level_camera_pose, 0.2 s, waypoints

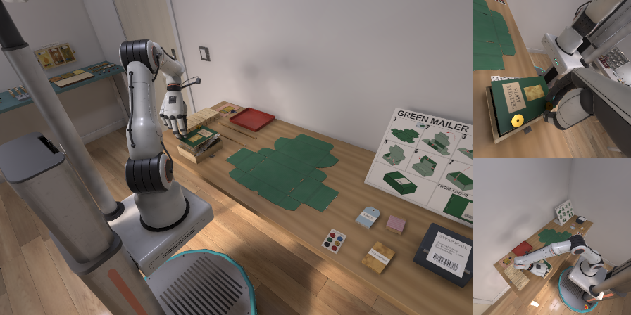R -321 635 1072, -1 100 1, -6 1 -100, 24, tips 21 43 176, 34 89 178, 9 88 177, -14 58 84, -31 56 77. Base. Camera 749, -6 60 80, 99 10 0
R420659518499600501494501400024t500500500i500500500m500500500r500500500l500500500 B500500500

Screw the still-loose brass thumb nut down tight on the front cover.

R420659518500600500529500404024i500499500m500501500r500499506l501500504
